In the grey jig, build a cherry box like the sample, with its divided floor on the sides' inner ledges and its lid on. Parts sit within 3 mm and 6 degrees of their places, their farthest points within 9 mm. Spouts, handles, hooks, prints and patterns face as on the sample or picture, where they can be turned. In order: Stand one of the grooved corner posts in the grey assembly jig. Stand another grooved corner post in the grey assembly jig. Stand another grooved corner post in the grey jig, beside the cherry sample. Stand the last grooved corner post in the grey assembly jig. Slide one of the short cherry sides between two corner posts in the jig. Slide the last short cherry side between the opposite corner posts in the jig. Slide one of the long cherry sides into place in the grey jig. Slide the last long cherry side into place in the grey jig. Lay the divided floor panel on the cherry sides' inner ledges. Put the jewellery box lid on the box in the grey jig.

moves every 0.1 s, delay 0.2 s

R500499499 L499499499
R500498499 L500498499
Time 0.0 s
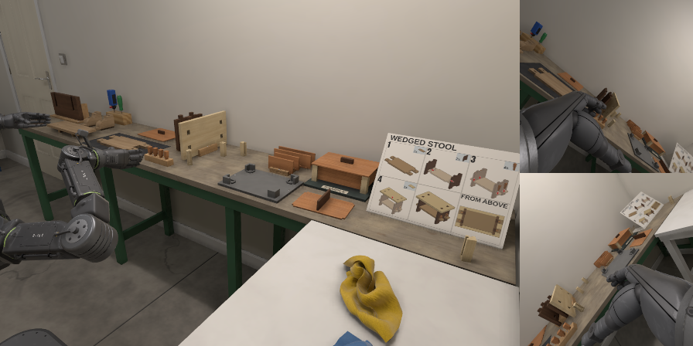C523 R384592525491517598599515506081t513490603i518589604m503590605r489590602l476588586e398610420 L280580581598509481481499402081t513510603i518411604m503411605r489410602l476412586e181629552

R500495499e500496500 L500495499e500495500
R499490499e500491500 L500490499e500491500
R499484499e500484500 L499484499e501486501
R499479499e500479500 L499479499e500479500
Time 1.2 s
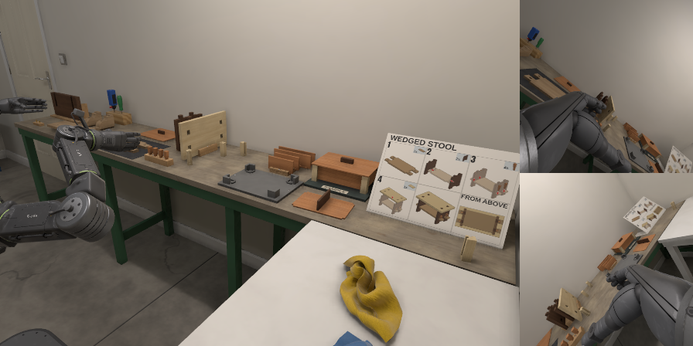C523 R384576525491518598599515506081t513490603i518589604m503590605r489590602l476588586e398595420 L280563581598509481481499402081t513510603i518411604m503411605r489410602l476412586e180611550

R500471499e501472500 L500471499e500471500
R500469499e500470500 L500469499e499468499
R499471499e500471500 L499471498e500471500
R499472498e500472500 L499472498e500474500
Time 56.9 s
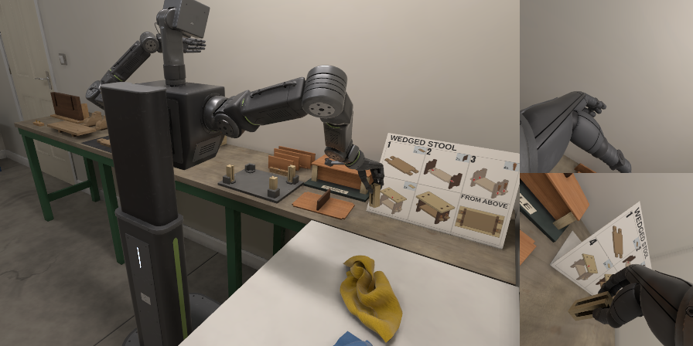C523 R586615506540588477574484566018t514521604i520552606m505552605r492536547l482535543e534530447 L435511635598509480480499402081t513510603i518411604m503411605r489410602l476412586e336560606

R451502542499473498500
R452502542500472499500
R453502542500472500500
R454502542501472500500
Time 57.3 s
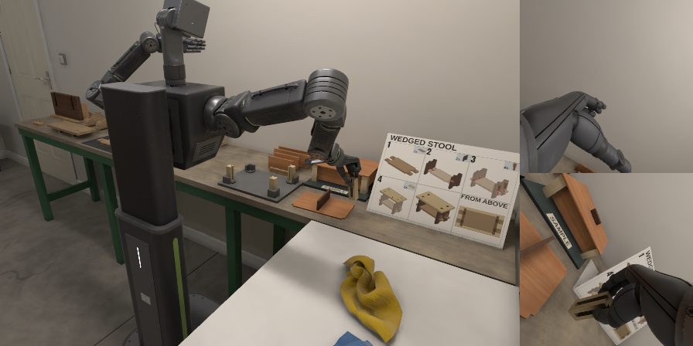C523 R574616518547587486555484582018t514521604i520552606m505552605r492536547l482535543e536533447 L435511635598509480480499402081t513510603i518411604m503411605r489410602l476412586e336560606

R454502542501473501500
R455502542501473502500
R456503543501473503500
R457502543501473504500
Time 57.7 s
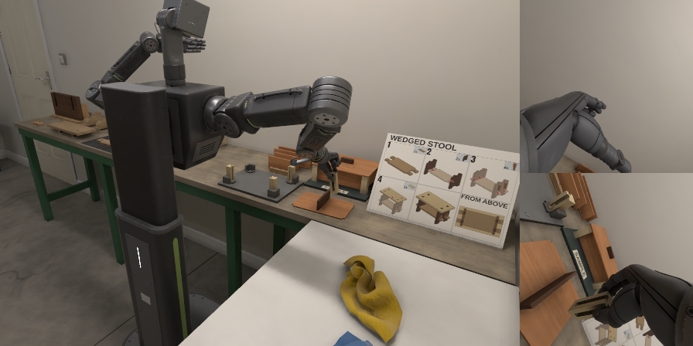C523 R560617532549587500529484594018t514521604i520552606m505552605r492536547l482535543e539538449 L435511635598509480480499402081t513510603i518411604m503411605r489410602l476412586e336560606

R456502544501473504500
R454500544501473505500
R454500544501473505500
R454499545500473505500
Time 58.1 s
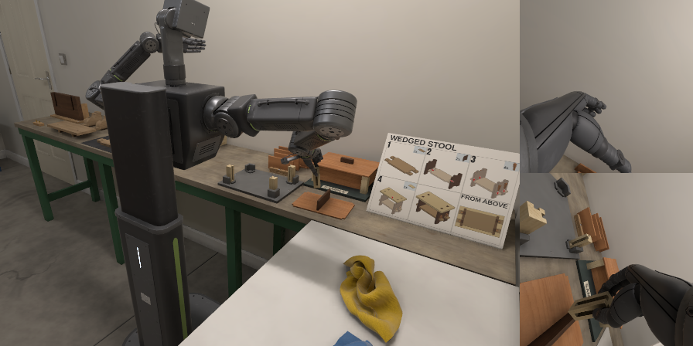C523 R546618546544589513502484599018t514521604i520552606m505552605r492536547l482535543e544548453 L435511635598509480480499402081t513510603i518411604m503411605r489410602l476412586e336560606

R454500547500473505500
R454499549500473506500
R452499551499473506500
R451498553499473505500
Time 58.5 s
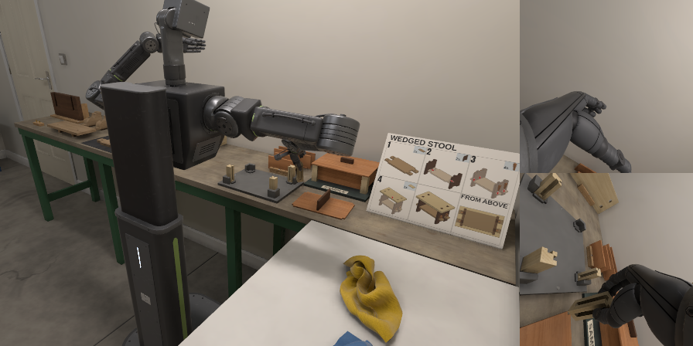C523 R533618560534591524476484596018t514521604i520552606m505552605r492536547l482535543e547567460 L435511635598509480480499402081t513510603i518411604m503411605r489410602l476412586e336560606

R449498555499473504500
R448497556499473503500
R447497556499474503500
R447496557499475503500
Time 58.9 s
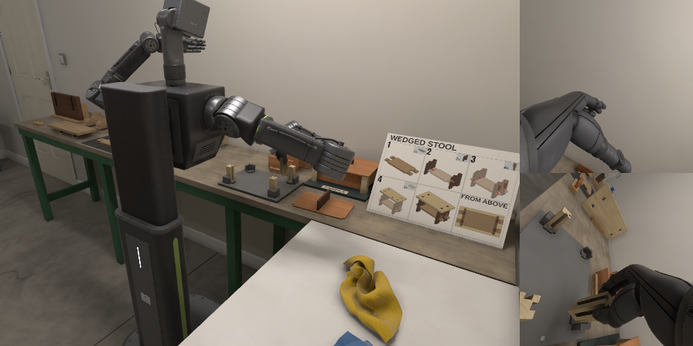C523 R516618580520593530448483584018t514521604i520552606m505552605r492536547l482535543e548586479 L435511635598509481481499402081t513510603i518411604m503411605r489410602l476412586e336560606

R448496557499477502500
R449496557499479501500
R451498556500481501500
R454502552500483501500
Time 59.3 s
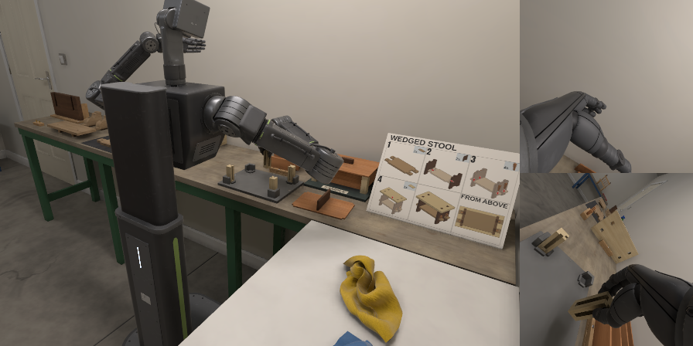C523 R502618596510594532431483570018t514521604i520552606m505552605r492536547l482535543e545595503 L435511635598509481481499402081t513510603i518411604m503411605r489410602l476412586e336560606

R466511539500488500500
R478518524500492500500
R490517511
R497512503
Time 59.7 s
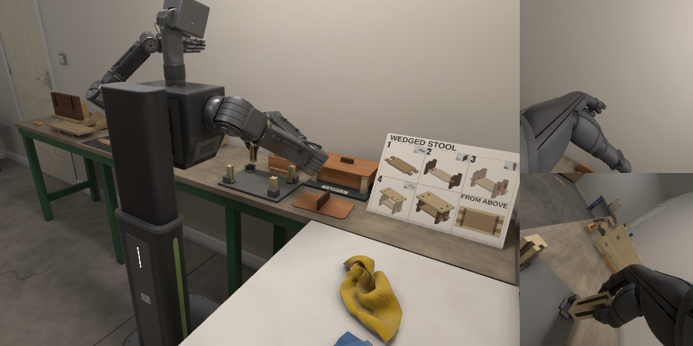C523 R489619611504594533420483558018t514521604i520552606m505552605r492536547l482535543e538597521 L434511635598509481481499402081t513510603i518411604m503411605r489410602l476412586e336561606

R500505500501500500500
hold
hold
hold
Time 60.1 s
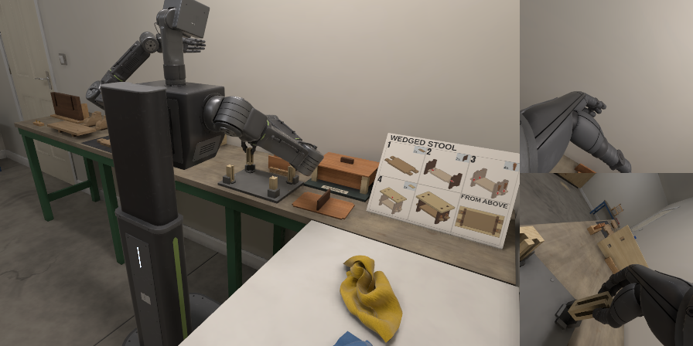C523 R487623613503594533419483556018t514521604i520552606m505552605r492536547l482535543e537598522 L435511635598509480480499402081t513510603i518411604m503411605r489410602l476412586e336561606

hold
hold
R501499498
hold
R501499498
Rt500512497i498492497m500494497
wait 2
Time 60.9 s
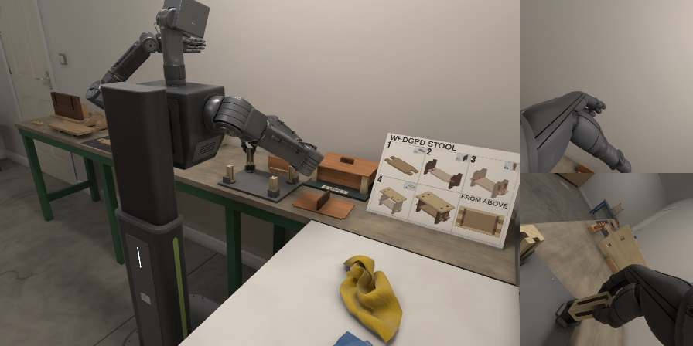C523 R487623613503594533419483556018t514521604i520552606m505552605r492536547l482535543e537598521 L435511635598509480480499402081t513510603i518411604m503411605r489410602l476412586e336561606

R501504500501498500500
R502508502502496499500
R501512503502496499500
R500514503502497499500
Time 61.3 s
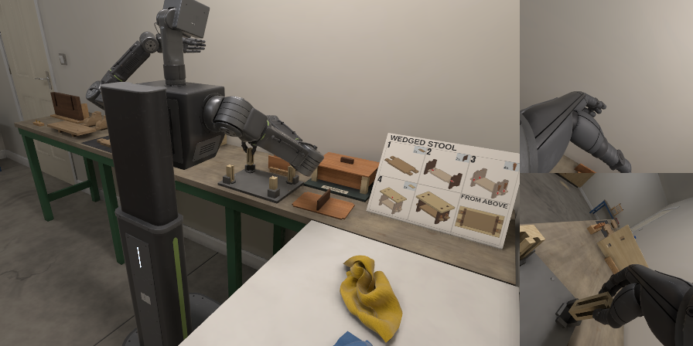C523 R487623613503594534418483555018t513521604i519551605m506551605r492536547l482535543e537599521 L435511635598509480480499402081t513510603i518411604m503411605r489410602l476412586e336561606

R500515502
R500515501
R500514501i499494498m499495498
R500512500
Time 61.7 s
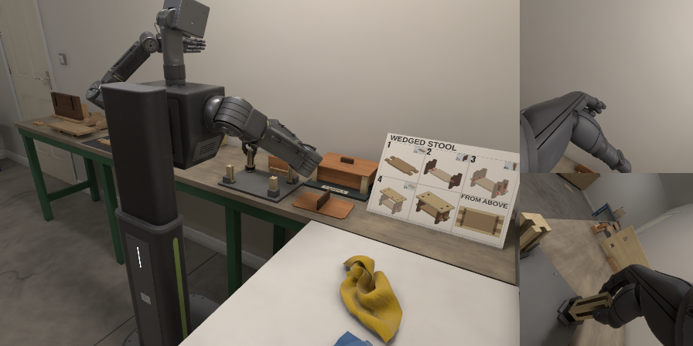C523 R487628615503594535416483552018t513521604i519551605m506551605r492536547l482535543e536600521 L435511635598509480480499402081t513510603i518411604m503411605r489410602l476412586e336561606

R500510500
R500508499
R500505499
hold
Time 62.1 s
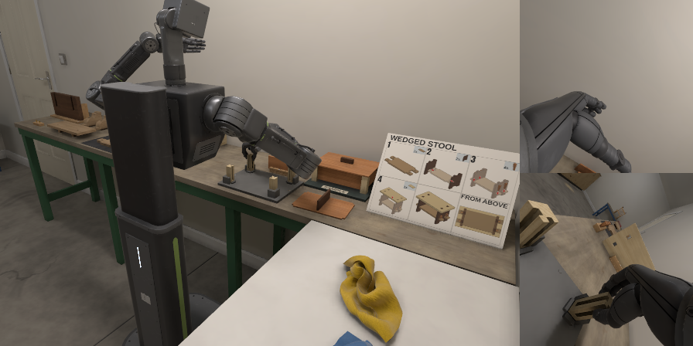C523 R487632615503593535416483552018t513521604i519551605m505551605r492536547l482535543e535601521 L435511635598509480480499402081t513510603i518411604m503411605r489410602l476412586e336561606

R500501499
hold
hold
Rt500507499i500497499m500498499
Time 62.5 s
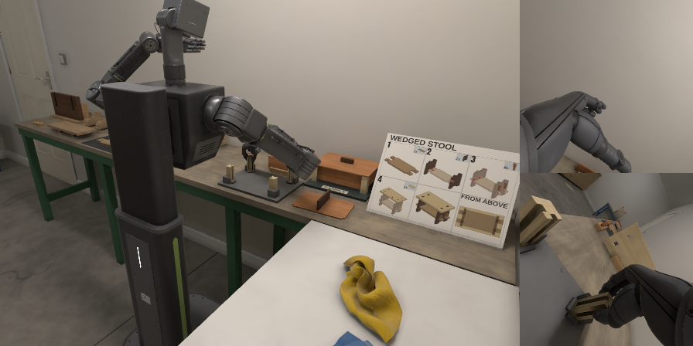C523 R487633615503593535416483552018t513521604i519551605m505552605r492536547l482535543e535602521 L434511635598509480480499402081t513510603i518411604m503411605r489410602l476412586e336561606

R501499499t501500500i500499500m500499500
Rt500499500i500501500m500501500
R501498498t500498500i500502500m500501500
R500497498m500501500
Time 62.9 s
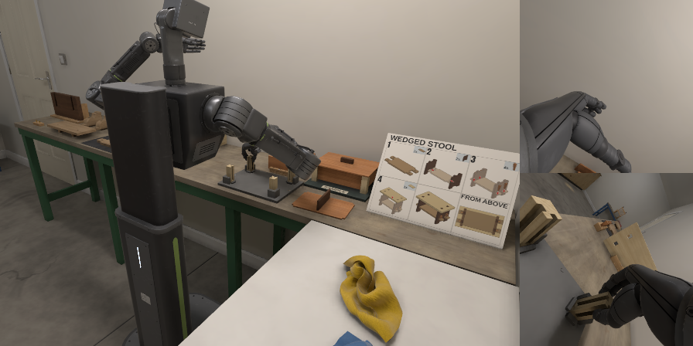C523 R487632615503593535416483552020t513519605i520552605m505552605r492536547l482535543e535602521 L434511635598509480480499402081t513510603i518411604m503411605r489410602l476412586e336561606

R500495498
R500489499
R501482499500501500500
R503474499499504501500
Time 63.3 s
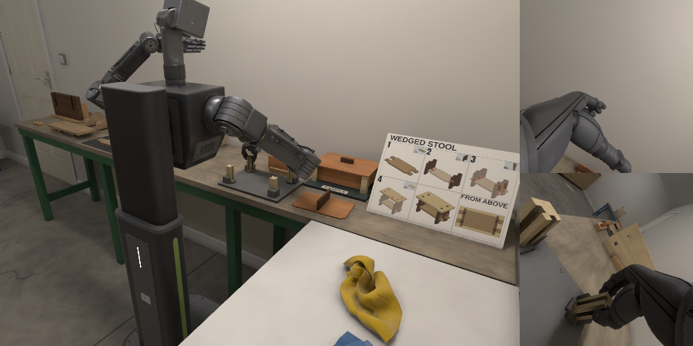C523 R487631615503593535416483552023t513518605i520554605m505554605r492536547l482535543e535601521 L435511635598509480480499402081t513510603i518411604m503411605r489410602l476412586e336561606

R506470500497509501500
R512473501495514503500t500501500i500502500m500502500r500500501l500500501
R517479501493519505500t500503500m500503500
R521486502494522507500i500502500r500498505l500499504
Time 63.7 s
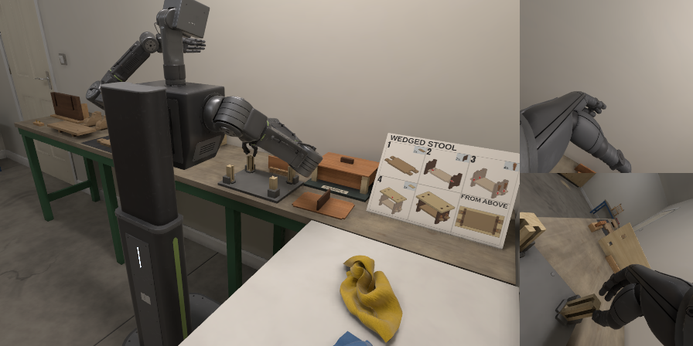C523 R489624615504594533421483558023t513518605i520554605m505554605r492536547l482535543e537599522 L435511635598509480480499402081t513510603i518411604m503411605r489410602l476412586e336561606

R522491502495523509500r500499503l500499503
R522494501498523511500l501498503
R521496501500523512500t500501500r500500502l501499503
R521497500502523513500l501499503
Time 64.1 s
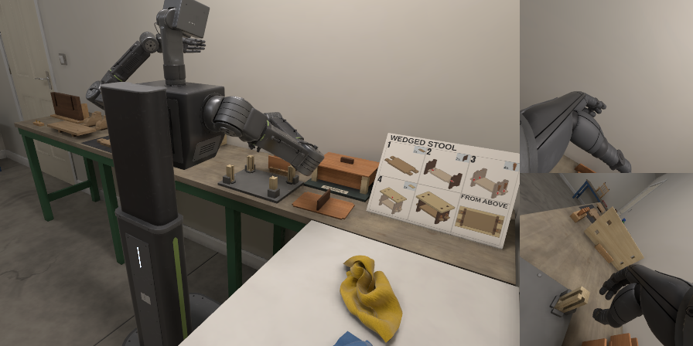C523 R495620616503596526438481576023t513521605i520556605m505556605r492534551l482533547e538598521 L435511635598509480480499402081t513510603i518411604m503411605r489410602l476412586e336561606

R520498500503523513500l500500502
R520499500504523513500r500500502
R520499500504523512500l500500501
R520499500502524511500r500500502
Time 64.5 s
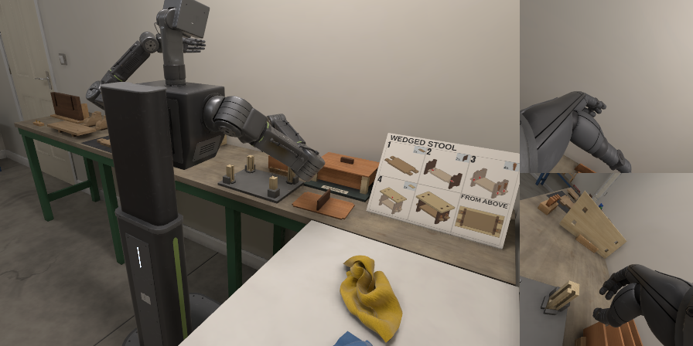C523 R501619616496596529461472588022t513522605i520556605m505556605r492534553l482533549e537602515 L435511635598509480480499402081t513510603i518411604m503411605r489410602l476412586e336561606

R520500501499524510500
R520500501496524510500
R519501502493523509500
R518501502491522509500
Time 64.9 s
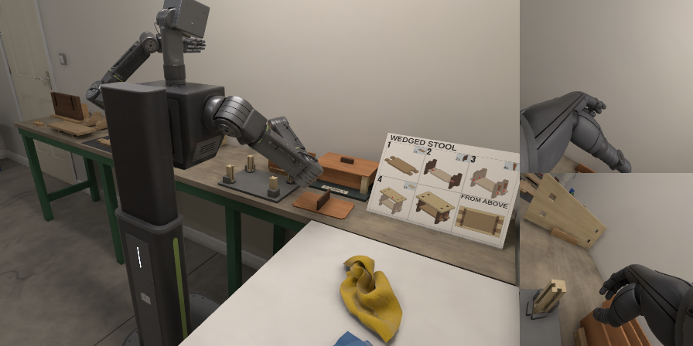C523 R507619617493595530488469594022t513522605i520556605m505556605r492534555l482532550e535606513 L435511635598509480480499402081t513510603i518411604m503411605r489410602l476412586e336561606

R518502502489522509500
R518502502488521510500
R519502502488521511500
R519503501489521511500e499496513
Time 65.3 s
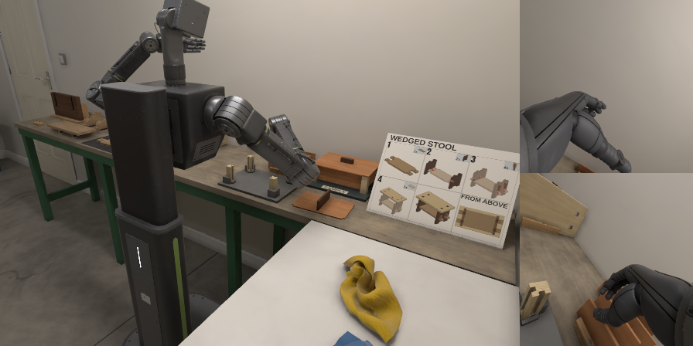C523 R513620617489597522513479597022t513522605i520556605m505556605r492534555l482532550e533607516 L435511635598509480480499402081t513510603i518411604m503411605r489410602l476412586e336561606

R519504501491522512500e504491510
R520506501493522512500e507489505
R521509501495523511500e509488502
R518514500498521510500e505495498
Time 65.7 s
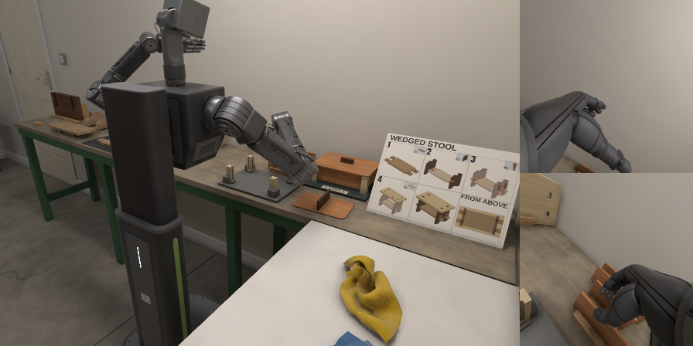C523 R518622618480597516537493593022t513522605i520556605m505556605r492534555l482532550e533605519 L435511635598509480480499402081t513510603i518411604m503411605r489410602l476412586e336560606

R515517499500518508500
R509514499501512505500
R505509499500507503500
hold
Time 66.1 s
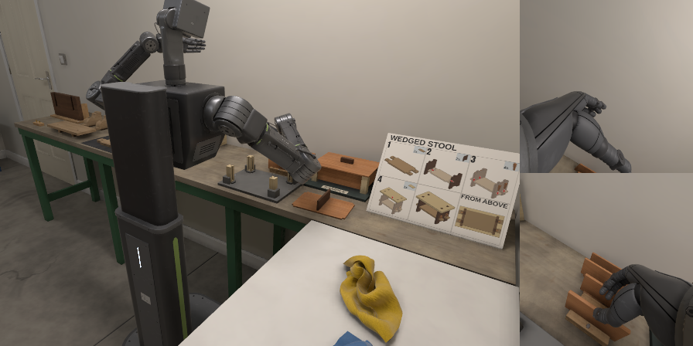C523 R523626618474595518555499584022t513522605i520556605m505556605r492534555l482532550e534604518 L435511635598509480480499402081t513510603i518411604m503411605r489410602l476412586e336561606

hold
hold
hold
hold
hold
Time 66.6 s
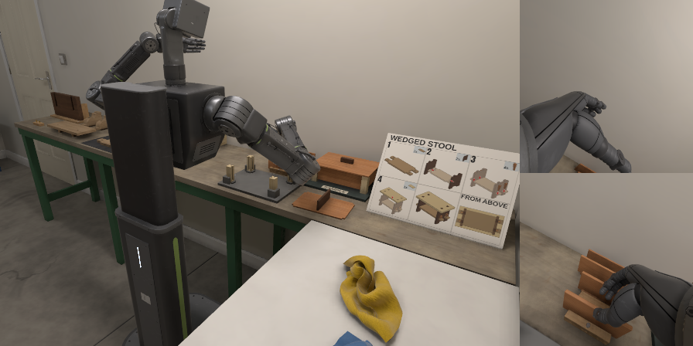C523 R523627618474595519557499582022t513522605i520556605m505556605r492534555l482532550e534605518 L435511635598509480480499402081t513510603i518411604m503411605r489410602l476412586e336561606

R499499499
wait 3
R500507498501500500500t500501500
R500514498i500499500m500499500
R500521498
R500522499
R500518499
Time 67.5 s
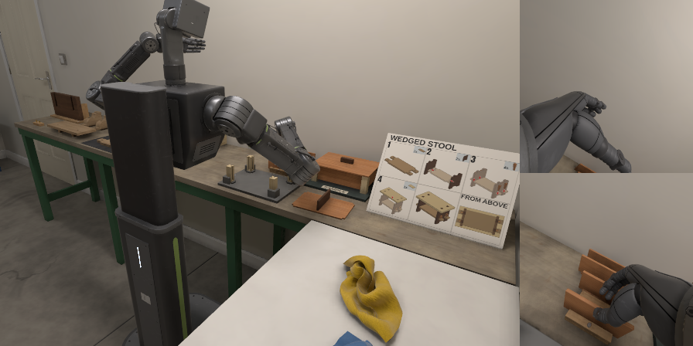C523 R523630618474595519557499582021t513523605i520556605m505556605r492534555l482532550e533606517 L435511635598509480480499402081t513510603i518411604m503411605r489410602l476412586e336561606

R500513499
hold
hold
hold
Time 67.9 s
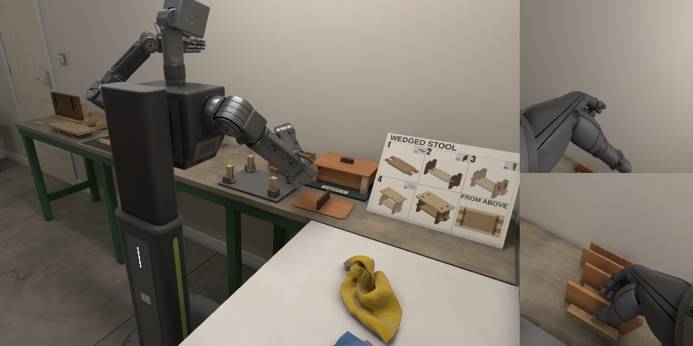C523 R523635618474595519557499582020t513523605i520555605m505556605r492534555l482532550e532608516 L435511635598509480480499402081t513510603i518411604m503411605r489410602l476412586e336561606

hold
Rt500506500i498494500m498493500
Rt500509500i498492500m498491500
Ri498492500m499492500
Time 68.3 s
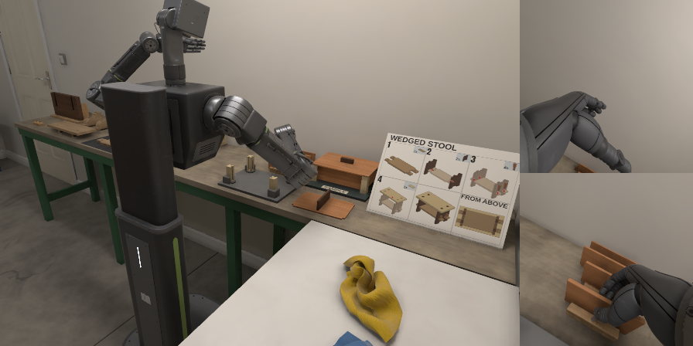C523 R523636618474595519557499582018t513524605i519555605m504555605r492534555l482532550e532608516 L435511635598509480480499402081t513510603i518411604m503411605r489410602l476412586e336561606

Ri499494500
Ri500497500
Rt500504499i500497499m500498499
Rt500506499i500496499
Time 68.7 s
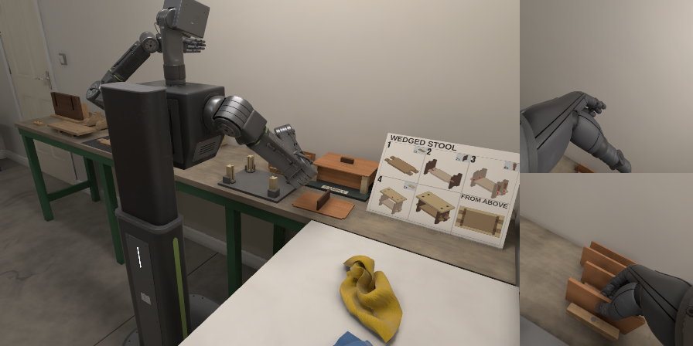C523 R523636618474595519557499582005t513530605i517547606m503547605r492534555l482532550e532608516 L435511635598509480480499402081t513510603i518411604m503411605r489410602l476412586e336561606

Rt500508498i500494498m500497499
Rt500509497
Rt500510496i500493497
Rt500511496i500492497m501497499
hold
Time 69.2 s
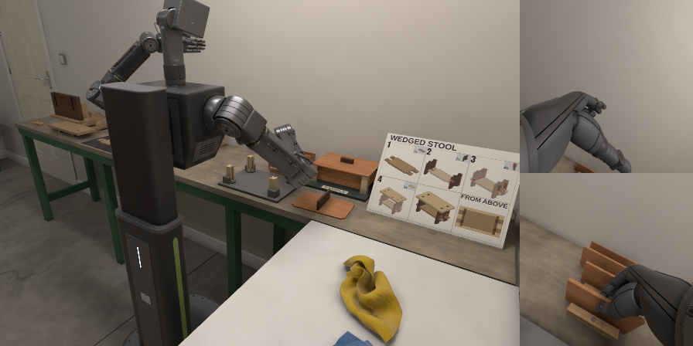C523 R523636618474595519557499582003t513531605i518546606m503547605r492534555l482532550e532608516 L435511635598509480480499402081t513510603i518411604m503411605r489410602l476412586e336561606

hold
R500493498
R500485498500498500500
R500474496500494500500
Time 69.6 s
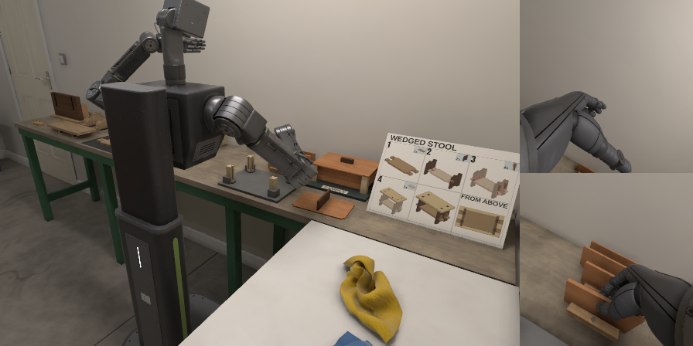C523 R523635618474595519557499582003t513531605i519546606m504547606r492534555l482532550e532608516 L435511635598509480480499402081t513510603i518411604m503411605r489410602l476412586e336561606

R500465493500488500500
R500463487500482501500
R501466481500478501500
R501471477500475500500
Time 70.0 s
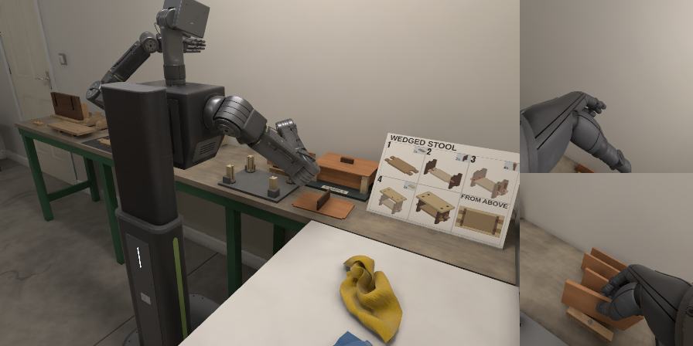C523 R523627617472595517549499587003t513531605i519546605m504547606r492534555l482532550e535604516 L435511635598509480480499402081t513510603i518411604m503411605r489410602l476412586e336561606

R501475474500474500500
R500479473500473500500
R500482473500473501500
R500485473500473501500
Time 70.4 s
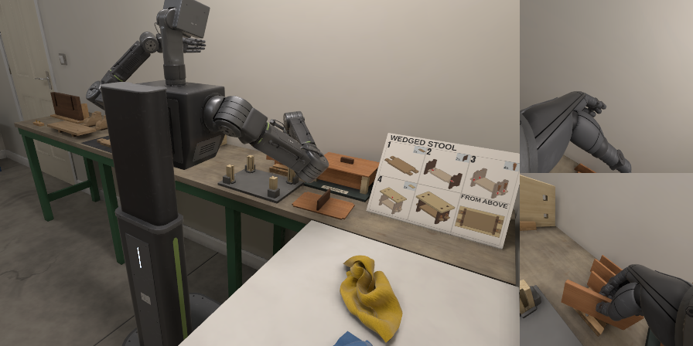C523 R523619610469595509525499597003t512531605i519545605m504547606r492534555l482532550e541599511 L435511635598509480480499402081t513510603i518411604m503411605r489410602l476412586e336561606

R500486473500473501500e515481487
R500487473500473500500e516478488
R500489473500473500500e516475488
R500490473500473500500e514476490
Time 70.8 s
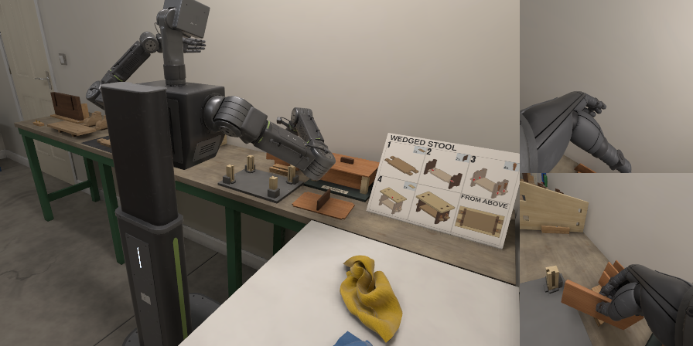C523 R523615601468595500497499600003t512531605i519545605m504547606r492534555l482532550e545594507 L435511635598509480480499402081t513510603i518411604m503411605r489410602l476412586e336561606

R499491473500473501500e512478491
R499491472500473501500e512476492
R499492472499473501500e512474493
R500493471499473500500e511473493
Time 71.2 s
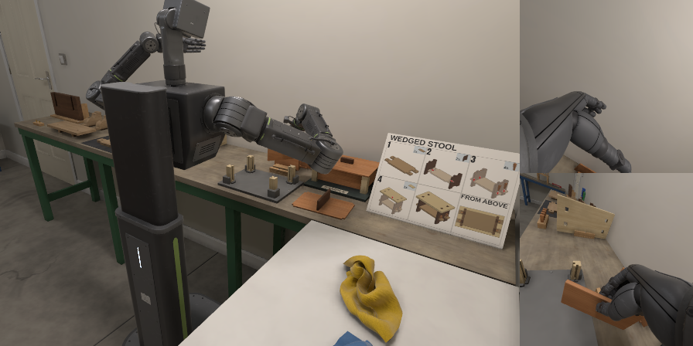C523 R522612593469595491469499595003t512531605i519545605m504547606r492534555l482532550e549587503 L435511635598509480480499402081t513510603i518411604m503411605r489410602l476412586e336561606

R500494470499473500500e510473494
R500494468500473500500e509474493
R499495467500474500500e508475492
R499497464500474501500e507476491
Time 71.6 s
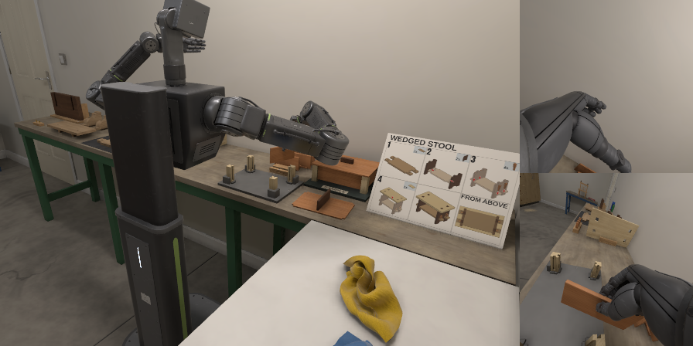C523 R522610584474595482443500582003t512531605i519545605m504547606r492534555l482532550e552578501 L435511635598509480480499402081t513510603i518411604m503411605r489410602l476412586e336561606

R499501463499474501500e506478491
R499507467499477500500e504483493
R499512474499482500500e503487495
R499511483500488500500
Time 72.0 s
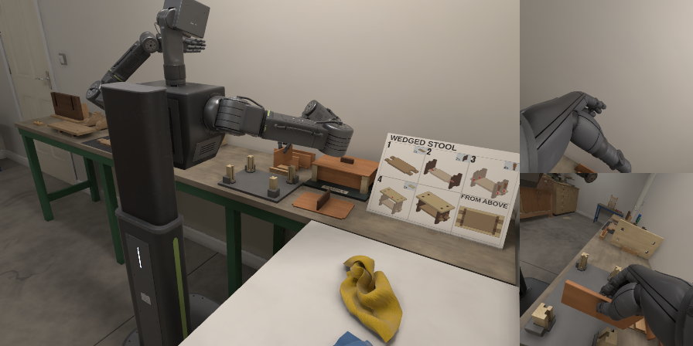C523 R522610574479595476424500564003t512531605i519545605m504547606r492534555l482532550e554572497 L435511635598509480480499402081t513510603i518411604m503411605r489410602l476412586e336561606

hold
hold
hold
hold
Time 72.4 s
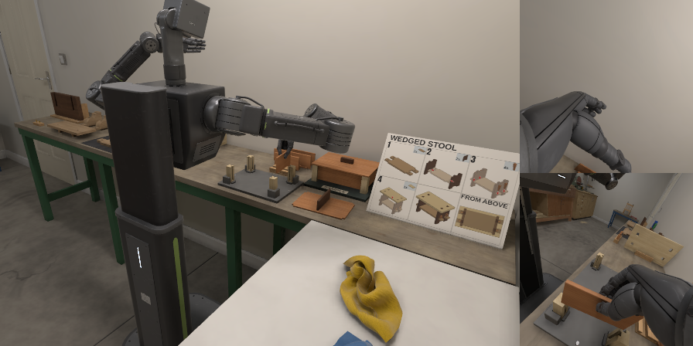C523 R522613570482595474417500556003t512531605i519545605m504547606r492534555l482532550e555570496 L435511635598509480480499402081t513510603i518411604m503411605r489410602l476412586e336560606

hold
R500502499501504500500
R500504499502507500500
R501506498504510500500
R500506498504511500500
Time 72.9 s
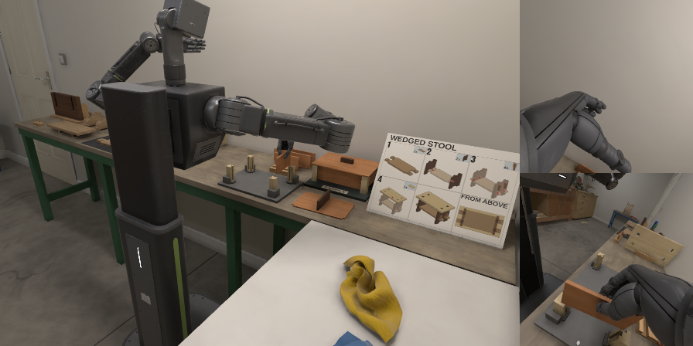C523 R522613570481595475419499558003t512531605i519545605m504547606r492534555l482532550e555570495 L435511635598509480480499402081t513510603i518411604m503411605r489410602l476412586e336560606

R500504498504509500500
hold
hold
hold
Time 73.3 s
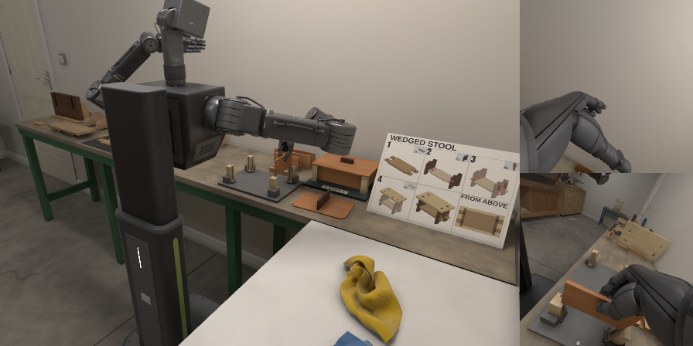C523 R522615569479596480425497566003t512531605i519545605m504547606r492534555l482532550e555570491 L435511635598509480480499402081t513510603i518411604m503411605r489410602l476412586e336560606

hold
R500500499
R500501499
R500503499
R500504500
R500505500
